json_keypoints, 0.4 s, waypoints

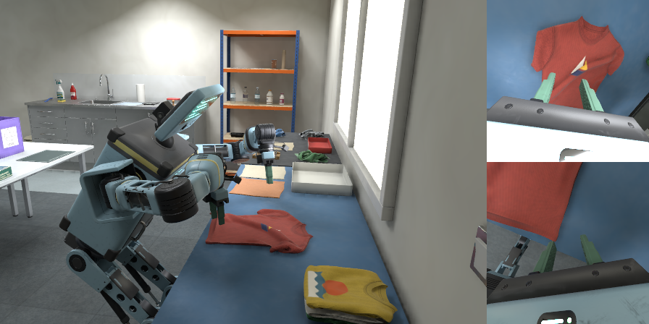R 377 -120 122, 8 6 -100, 64 -76 0, 48. L 530 174 176, 16 -25 -95, 20 -94 28, 47. Base. Camera 662 -1271 662, -16 95 -27, 99 17 2
{"right": {"points": [368.2, -127.1, 241.1, 355.5, -94.0, 121.6, 399.1, -145.6, 121.7]}, "left": {"points": [511.5, 204.9, 290.6, 537.0, 142.9, 185.6, 523.4, 206.1, 166.6]}, "base": [0.0, 0.0, 0.000]}

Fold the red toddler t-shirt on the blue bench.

{"right": {"points": [352.6, -72.1, 201.7, 344.7, -36.3, 82.1, 367.7, -102.9, 81.4]}, "left": {"points": [597.8, 61.9, 236.5, 636.8, 22.8, 124.3, 624.6, 91.9, 118.0]}, "base": [0.1, -0.2, 0.000]}
